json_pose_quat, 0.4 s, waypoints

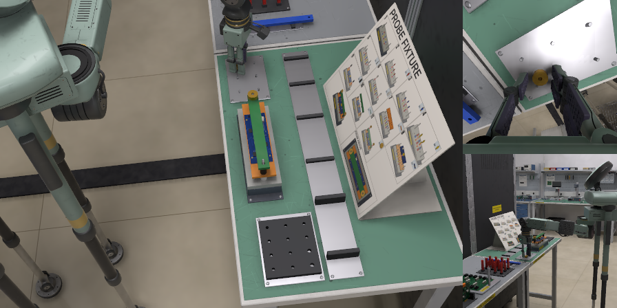R 672 58 831, 0 0 -100, -75 -66 0, 38. Camera 201 -952 1918, 23 55 -81, 89 -45 -6
{"arm": {"position": [0.672, 0.058, 0.831], "rotation": [0.001, -0.912, 0.411, -0.001], "gripper": 0.038}}

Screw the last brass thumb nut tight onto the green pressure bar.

{"arm": {"position": [0.672, 0.058, 0.826], "rotation": [0.001, -0.912, 0.411, -0.002], "gripper": 0.000}}
